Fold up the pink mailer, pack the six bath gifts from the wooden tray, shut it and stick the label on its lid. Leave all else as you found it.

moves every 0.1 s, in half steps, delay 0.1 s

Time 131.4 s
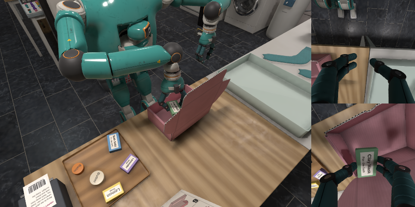C549 R517642369505599486592500538042t500479643i512539649m488538648e441581359 L561637448504600495581500559029t500524646i512477647m488477647e586589520

R578556538500466498500
R560584531500478498500
R533588518
R509572505
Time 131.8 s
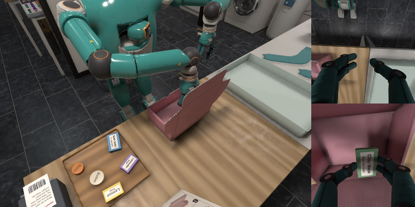C549 R535653378509599488578500563042t500479643i512539649m488538648e456588368 L561637448505600495581500559029t500524646i512477647m488477647e586589520

R500554498
R500536498
R500518500
hold
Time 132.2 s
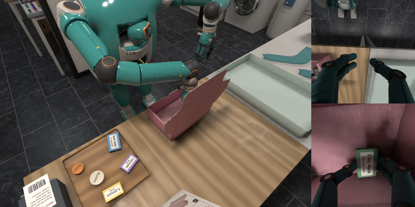C549 R536666378510599488578500563042t500479643i512539649m488538648e458595371 L560637448504600495581500559029t500524646i512477647m488477647e586589520

R498506500
Re502494500
hold
hold
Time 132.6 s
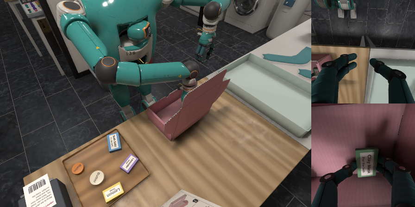C549 R536666378511599488578499563042t500479644i512538649m488538648e457595370 L560637448504600495581500559029t500524646i512477647m488477647e586589520

Rt500515495i500493500m500484498
Rt500505498i500498500m500495499
Rt500499500i500501500m500501500
Rt500498500i500502500m500502500
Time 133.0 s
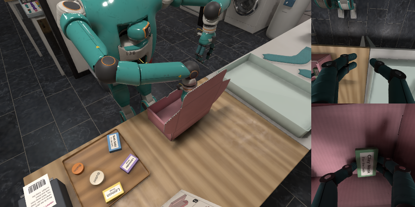C549 R536666378511599488578499563044t500478644i512538649m488538648e457594370 L560637448504600495581500559029t500524646i512477647m488477647e586589520

Rt500497500i500504500m500503500
Rt500497500i500506500m500504500
Rt500486500i500507499m500504499
Rt500487501m500501499
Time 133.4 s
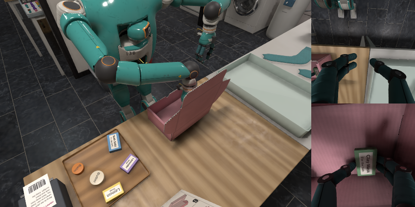C549 R536666378511599488578499563049t500474644i512539648m488542648e457594370 L560637448504600495581500559029t500524646i512477647m488477647e586589520

Ri500507498m500497499
Rm500495499
R500498500m500496500
R500482500
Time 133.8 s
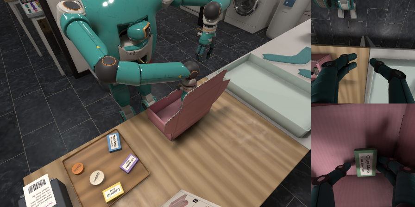C549 R536666378510599488578500563063t500462645i512544646m488539647e458594370 L561637448504600495581500559029t500524646i512477647m488477647e586589520

R500462500i500498500
R498442498i500494501
R491428495500502500500i500492501
R469418478500510500500
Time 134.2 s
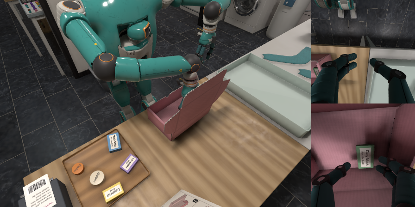C549 R536656378510599488578500563062t500462645i512543647m488538647e457590369 L561637448504600494581500559029t500524646i512477647m488477647e586589520

R441422461500518502500
R423446449500532502500
R414472443500546502500e425478463
R406488440502554502500e417484464
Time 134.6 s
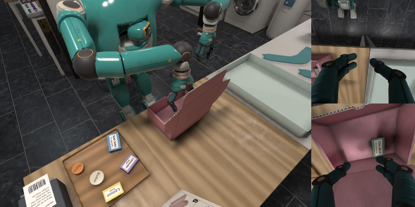C549 R522642369508599486588500547059t500462645i512538647m488538647e446582362 L560637448504600494581500559029t500524646i512477647m488477647e586589520

R399490434500554500500
R394494431500552502500
R394492429500554502500
R400498428500552502500
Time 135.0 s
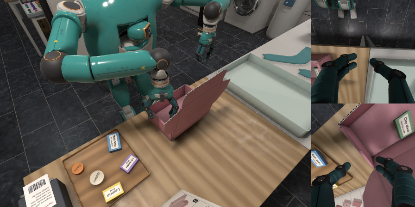C549 R500640354502599484600500507059t500462645i512538647m488538647e426580355 L560637448504600494581500559029t500524646i512477647m488477647e586589520

R410502427500550500500
R423512419500548500500e437494500
R434522412500544502500e458498501
R448528410500540502500e476506501
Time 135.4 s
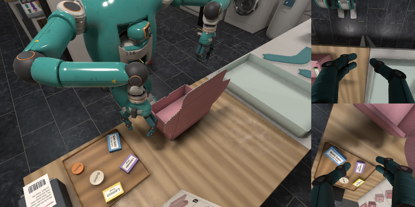C549 R480641337496599485595500470059t500462645i512538647m488538647e409578353 L560637448505600494581500559029t500524646i512477647m488477647e586589520

R461532414500536500500
R473526431500526500500
R481520448500518500500
R492512473498510500500
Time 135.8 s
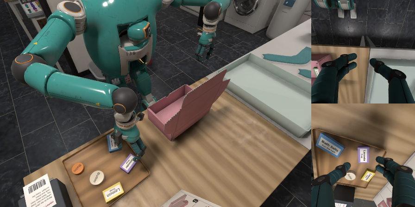C549 R472647320492599487585501448059t500462645i512538647m488538647e406581354 L560637448504600495581500559029t500524646i512477647m488477647e586589520

hold
hold
hold
R499526496
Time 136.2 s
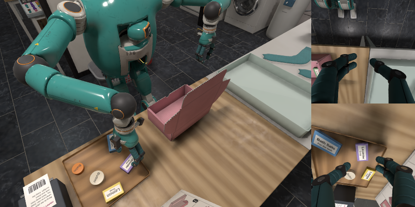C549 R471648318491599487584500445059t500462645i512538647m488538647e407582354 L561637448504600495581500559029t500524646i512477647m488477647e586589520

R499554492
R499568494
R499568496
R500552498500500498500
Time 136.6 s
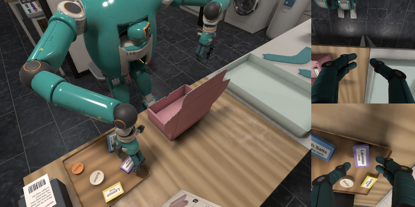C549 R471658317491599487584500445059t500462645i512538647m488538647e408586354 L560637448504600495581500559029t500524646i512477647m488477647e586589520

R500532500
R500514500
hold
hold
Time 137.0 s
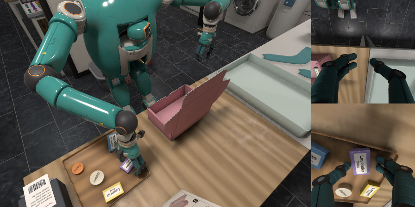C549 R471666317492599486584499445059t500462645i512538647m488538647e409591354 L560637448505600494581500559029t500524646i512477647m488477647e586589520

R500504500t500514501m500488500
Rt500517500m500485499
Rt500520497i500489500m500483497
Rt500521495i500489501m500483496
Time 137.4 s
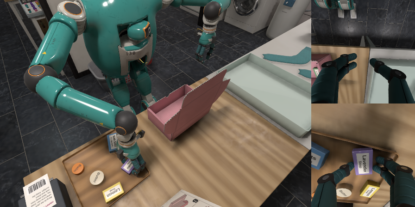C549 R471666317492599486584499445046t500471646i512537647m488530647e409591355 L560637448504600495581500559029t500524646i512477647m488477647e586589520

Rt500522493m500483496
Rt500522492i500495501
Rt500522491i500498501m500482495
Rm500480494
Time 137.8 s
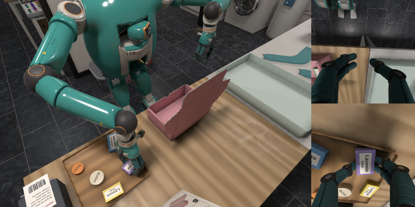C549 R471666316493599486584499445037t500478645i512533648m488531647e408591355 L560637448504600495581500559029t500524646i512477647m488477647e586589520

Rt500520492i500498500
Ri500498500m500478494
hold
hold
R500484502
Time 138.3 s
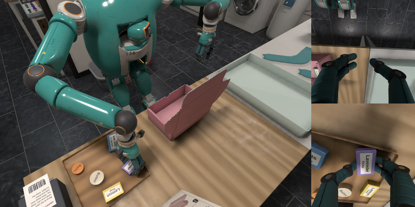C549 R471666317493599486584499445037t500479645i512534648m488532647e408591355 L560637448504600495581500559029t500524646i512477647m488477647e586589520

R500462502
R502440502500498502500i500496500m500481495e498464496
R506432513500494502500i500494500e496460497
R527434551500478500500i500492500e498466498
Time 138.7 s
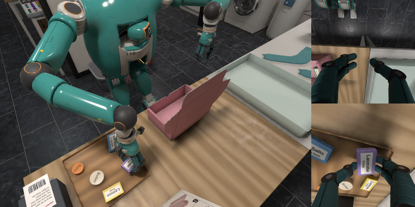C549 R471658317492599487584500446037t500480644i512535648m488533647e408586354 L561637448504600495581500559029t500524646i512477647m488477647e586589520

R545440587500462500500t500517493i500490500m500479495e504472499
R553442602500448502500e512474498
R551450602500440502500e520478497
R557466601502436500500e530488498
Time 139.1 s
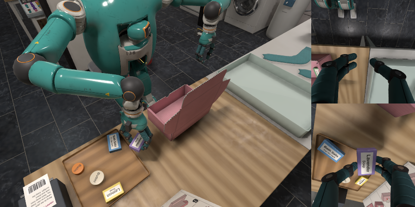C549 R480644333495599484595500470036t500481644i512535649m488533647e408580354 L560637448504600495581500559029t500524646i512477647m488477647e586589520

R561484599502434500500e542498501
R568502602500434500500e557508503
R574510603500434500500e568512507
R569520596502436500500e568516509
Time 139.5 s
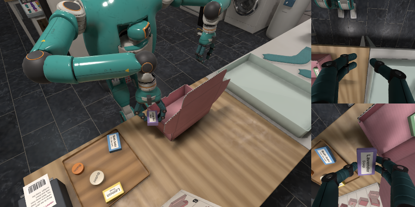C549 R494640356503599484598500520036t500481644i512535649m488533647e417579354 L560637448505600495581500559029t500524646i512477647m488477647e586589520

R562530587502440500500
R552560572500456500500
R541582555500474498500
R522586531
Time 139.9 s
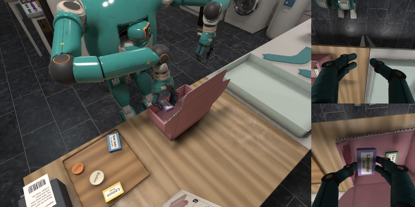C549 R508648375509599487580501559036t500481644i512535649m488533647e432584356 L561637448504600495581500559029t500524646i512477647m488477647e586589520

R505572507502498500500
R500554500
R500534500
R500516500
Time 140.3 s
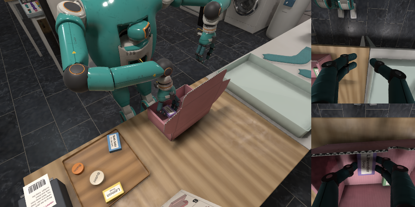C549 R511664379510599488577500563036t500481644i512535649m488533647e436594359 L560637448504600495581500559029t500524646i512477647m488477647e586589520

hold
hold
hold
Rt500513495i500493500m500484497
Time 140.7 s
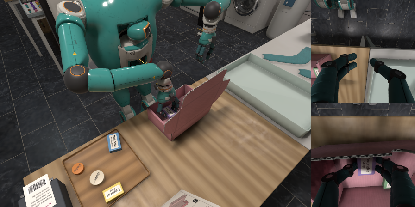C549 R511666379510599489577499564036t500480644i512534649m488533647e435595359 L560637448504600495581500559029t500524646i512477647m488477647e586589520

Rt500504498i500498500m500495499
Rt500499500i500501500m500501500
Rt500498500i500503500m500502500
Rt500498500i500504500m500504500
Rt500497500i500506500m500505500
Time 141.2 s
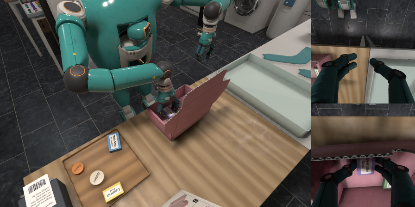C549 R511666379510599489577499564040t500477645i512535649m488535647e435595359 L560637448504600495581500559029t500524646i512477647m488477647e586589520

Rt500486500i500508499m500507500
Ri500506498m500502499
Rt500490500i500505498m500498499
Rm500495499
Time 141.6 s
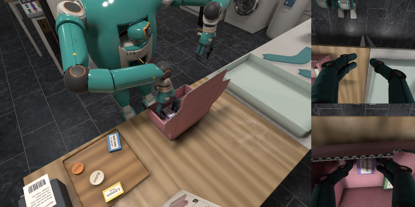C549 R511666379510599489577499564057t500466645i512539647m488540647e435595359 L560637448504600495581500559029t500524646i512477647m488477647e586589520

R500498500t500499501i500501499
R500480500i500500499
R498458500i500496500
R498436496i500495500
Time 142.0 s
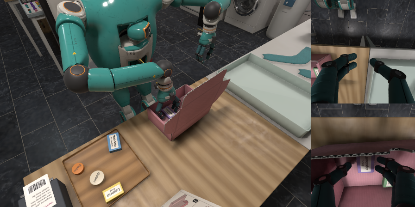C549 R511663379510599488577500563057t500464646i512540646m488536646e436594359 L561637448504600495581500559029t500524646i512477647m488477647e586589520

R491422491500502500500i500496501e491450489
R469418466498508500500
R446424438498514500500
R427450421500522500500i500499500
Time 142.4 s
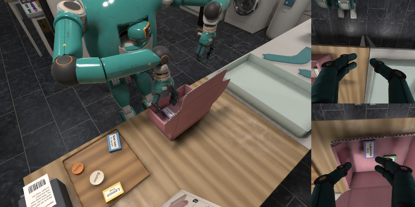C549 R506646373510599487580500560055t500464646i512536647m488535646e431584356 L561637448504600494581500559029t500524646i512477647m488477647e586589520

R420472411502530500500
R413486404502532502500
R411492401500532502500
R410496399498532500500e416478507
